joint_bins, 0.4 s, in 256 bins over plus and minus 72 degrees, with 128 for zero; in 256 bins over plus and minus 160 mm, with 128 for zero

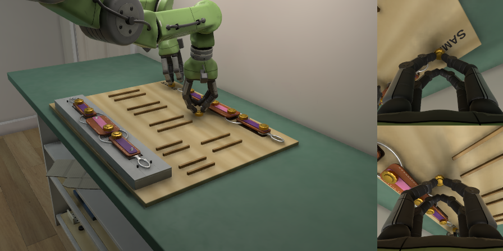R joints -16 25 21 43 153 102 14, 599 -22 40, 6 10 -99, -87 50 0, 9, tips 18 -12 147, 18 13 148, -18 5 145, -18 -6 145. L joints 5 43 0 43 161 93 12, 676 207 42, 15 -14 -98, 70 71 0, 8, tips 18 9 147, 18 -15 147, -18 -6 145, -18 5 146. Torso joints 785. Base. Camera -7 -791 442, 54 72 -43, 81 -59 2

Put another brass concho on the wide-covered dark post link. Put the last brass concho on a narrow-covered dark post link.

129 117 144 137 118 149 112 0 128 128 128 128 128 128 128 128 128 128 128 128 127 114 142 148 115 153 127 0 128 128 128 128 128 128 128 128 128 128 128 128 128 128 128 128
